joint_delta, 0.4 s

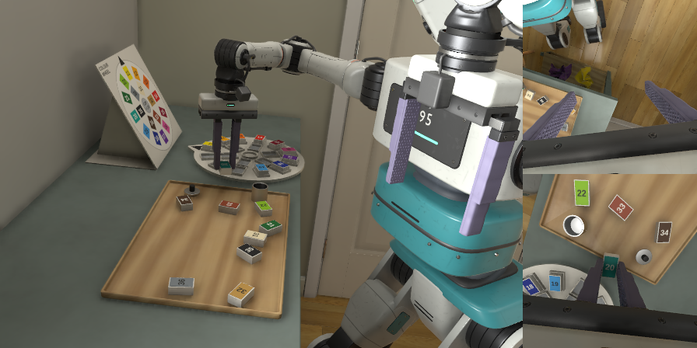R joints 90 81 -81 119 -86 97 -44, 366 -378 79, 1 0 -100, 99 -15 1, 26. L joints 141 52 -100 113 -49 105 -116, 320 222 285, 0 0 -100, 0 100 0, 128. Torso joints 269. Base. Camera 760 633 551, -40 -82 -41, -91 40 8

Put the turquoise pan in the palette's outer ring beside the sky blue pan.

R480668506536499488604496 L500500500500499500500500 B500500500
